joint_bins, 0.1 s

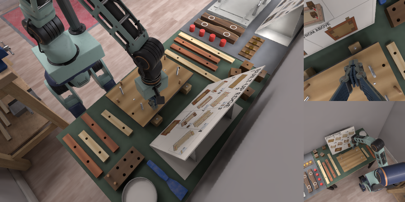R joints -17 30 2 103 -1 46 25, 498 150 104, 2 0 -100, -11 -99 -1, 0. Torso joints 388. Base. Camera 751 -44 706, -40 29 -87, 66 75 -5

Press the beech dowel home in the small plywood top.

128 126 128 128 128 129 128 0 128 128 128 128
